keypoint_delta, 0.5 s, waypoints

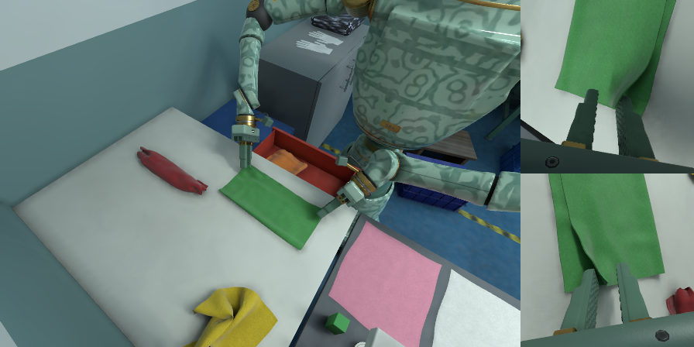R -25 594 489, 0 66 -75, -42 -68 -60, 20. L 201 591 317, -68 68 -29, 42 68 60, 20. Base. Camera 1405, 3 79 61, 100 -4 0

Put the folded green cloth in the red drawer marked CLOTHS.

R513457521493512513481511509 L526444499517515510515514492 B500500500
